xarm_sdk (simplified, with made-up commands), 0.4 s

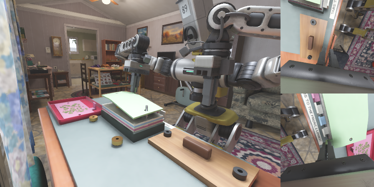R 383 -114 117, 19 3 -98, 98 -1 19, 4. L 355 212 144, 0 0 -100, -100 -1 0, 12. Base. Camera 745 400 255, -59 -77 -24, -79 61 2
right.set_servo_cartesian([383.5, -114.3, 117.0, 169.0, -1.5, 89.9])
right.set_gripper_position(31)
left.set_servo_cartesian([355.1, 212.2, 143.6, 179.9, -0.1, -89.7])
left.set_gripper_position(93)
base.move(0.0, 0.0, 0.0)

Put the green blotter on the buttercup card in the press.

right.set_servo_cartesian([383.3, -114.3, 111.5, 168.9, -1.6, 89.9])
right.set_gripper_position(1)
left.set_servo_cartesian([355.1, 212.3, 143.4, 179.7, -0.1, -89.7])
